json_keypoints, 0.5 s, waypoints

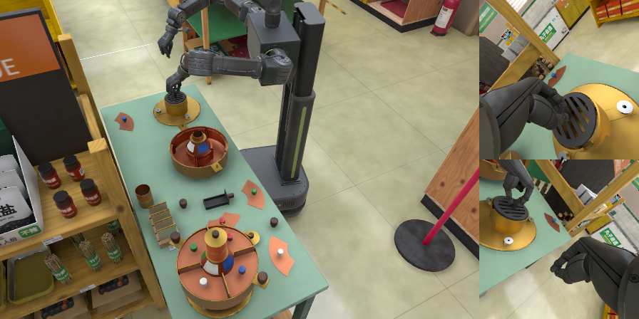R 508 -281 172, 0 0 -100, 80 60 0, 0, tips 8 40 102, 18 39 104, 5 37 58, -8 34 51, -18 33 46. L 498 -48 114, 3 0 -100, -99 -10 -3, 6, tips 12 -27 104, 20 -46 105, 4 -46 105, -8 -36 47, -19 -36 42. Base. Camera 453 1388 1170, -13 -66 -74, -98 18 1
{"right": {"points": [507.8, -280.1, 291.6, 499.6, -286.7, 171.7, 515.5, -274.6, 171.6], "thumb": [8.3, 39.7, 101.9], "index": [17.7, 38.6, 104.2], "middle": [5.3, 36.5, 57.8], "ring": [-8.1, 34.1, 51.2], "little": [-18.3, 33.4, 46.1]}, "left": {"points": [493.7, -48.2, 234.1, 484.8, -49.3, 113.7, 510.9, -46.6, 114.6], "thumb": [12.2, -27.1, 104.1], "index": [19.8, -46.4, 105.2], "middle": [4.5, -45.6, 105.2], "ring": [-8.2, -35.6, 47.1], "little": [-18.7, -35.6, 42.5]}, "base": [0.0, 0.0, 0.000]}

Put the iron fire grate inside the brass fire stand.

{"right": {"points": [507.0, -279.3, 291.8, 499.3, -286.1, 171.9, 515.3, -274.0, 171.8], "thumb": [11.0, 40.4, 102.0], "index": [17.7, 39.0, 104.4], "middle": [5.2, 36.5, 57.7], "ring": [-8.2, 34.2, 52.8], "little": [-18.0, 33.4, 47.8]}, "left": {"points": [494.9, -48.2, 220.2, 488.0, -49.3, 100.0, 507.8, -46.8, 100.4], "thumb": [12.4, -36.4, 101.2], "index": [18.8, -41.5, 103.1], "middle": [4.4, -39.2, 102.1], "ring": [-8.2, -35.7, 47.0], "little": [-18.5, -35.7, 42.4]}, "base": [-0.1, 0.1, 0.000]}
